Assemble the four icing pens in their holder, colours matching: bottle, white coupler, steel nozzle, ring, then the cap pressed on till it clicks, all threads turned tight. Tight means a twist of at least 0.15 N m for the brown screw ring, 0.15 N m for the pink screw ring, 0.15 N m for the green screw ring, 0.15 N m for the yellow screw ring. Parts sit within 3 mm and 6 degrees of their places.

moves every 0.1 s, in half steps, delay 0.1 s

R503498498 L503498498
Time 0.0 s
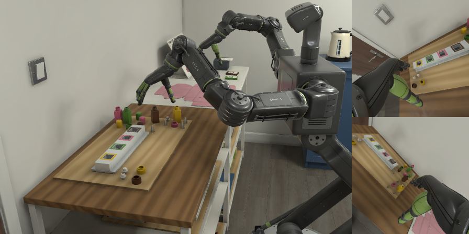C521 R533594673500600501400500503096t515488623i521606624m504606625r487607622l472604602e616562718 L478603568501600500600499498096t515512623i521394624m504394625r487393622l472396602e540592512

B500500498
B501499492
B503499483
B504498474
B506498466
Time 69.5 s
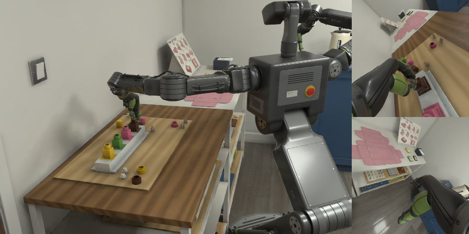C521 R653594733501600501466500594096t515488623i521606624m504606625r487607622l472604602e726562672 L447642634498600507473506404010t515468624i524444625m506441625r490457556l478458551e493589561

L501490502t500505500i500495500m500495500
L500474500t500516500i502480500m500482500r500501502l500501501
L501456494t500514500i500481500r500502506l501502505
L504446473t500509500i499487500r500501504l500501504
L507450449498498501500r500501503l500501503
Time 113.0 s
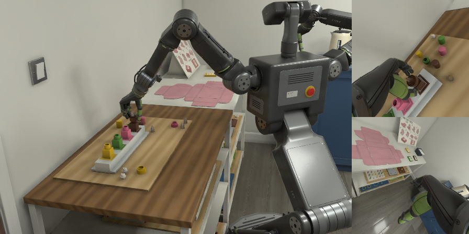C521 R653594733501600501466500594096t515488623i521606624m504606625r487607622l472604602e726563673 L446644634500600500581500442044t515483624i524423626m507423625r490460566l478461559e506539591

L501498502499446498500
L501498502500434500500
L500498500498422501500
L498498501498406501500e472516531
L500500500499408498500
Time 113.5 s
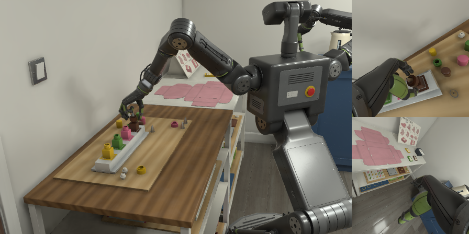C521 R653594733501600501466500594096t515488623i521606624m504606625r487607622l472604602e726562673 L446643634500600501600500494044t515483624i524423626m507423625r490460566l478461559e502546582

L501500502499422498500
L502498499500450500500
hold
hold
hold
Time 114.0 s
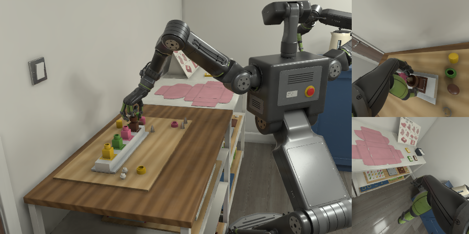C521 R653594733501600500466500594096t515488623i521606624m504606625r487607622l472604602e726563673 L446644634500600501591500541044t515483624i524423626m507423625r490460566l478461559e497548590

hold
hold
Le487524477
Le479548454
Le478558452
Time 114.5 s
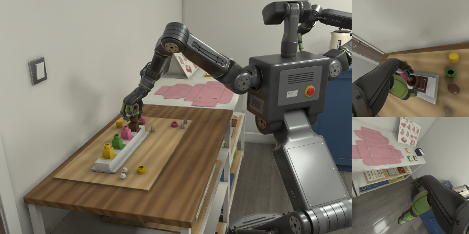C521 R653594733501600500466500594096t515488623i521606624m504606625r487607622l472604602e726562673 L446643634500600501591500541044t515483624i524423626m507423625r490460566l478461559e496550588

L500500500e479560459
Le481560462
Le483560468
L501498502e485558474
Le487556477
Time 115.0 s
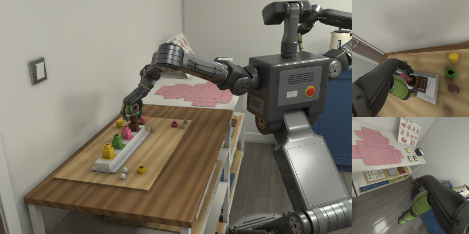C521 R653594733501600500466500594096t515488623i521606624m504606625r487607622l472604602e726563673 L446644634500600501591500541044t515483624i524423626m507423625r490460566l478461559e491565577

Le490550482
Le491550487
L501498502e492548488
L501498502498500501500e493542493
Le496534493
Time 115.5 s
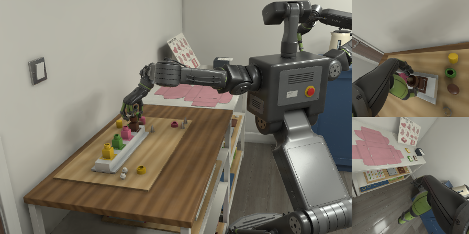C521 R653594733501600501466500594096t515488623i521606624m504606625r487607622l472604602e726562673 L446644634500600501591499541044t515483624i524423626m507423625r490460566l478461559e489579572

L501498502e497530495
Le497532495
Le496530498
Le498526497
hold
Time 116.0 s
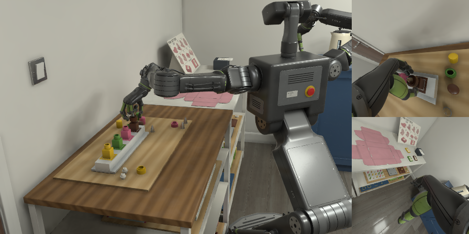C521 R653594733501600501466500594096t515488623i521606624m504606625r487607622l472604602e726562673 L446644634500600500591500541044t515483624i524423626m507423625r490460566l478461559e488588570

hold
hold
hold
L501498502500504500500t500490500i500511500m500510500
L501500502500506500500t500488500i500514500m500512500
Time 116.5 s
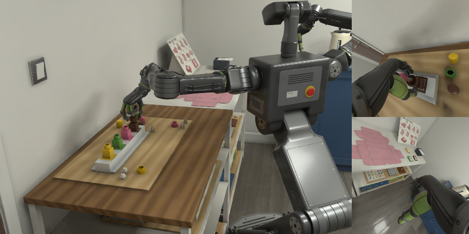C521 R653594733501600501466500594096t515488623i521606624m504606625r487607622l472604602e726563673 L446644634500600500591500541044t515483624i524423626m507424625r490460566l478461559e487590570

L500500500500508500500t500489500i500509500m500512500
L502500499500510500500t500495499i499502499m500502499
L503500501500520500500t501486496i499504498m499504497r500500497l501500498
L503500501500536500500t502478493i499509497m499508496e519492468
L500500500500568500500t501480494i499510497m499509496r500500497l501500497
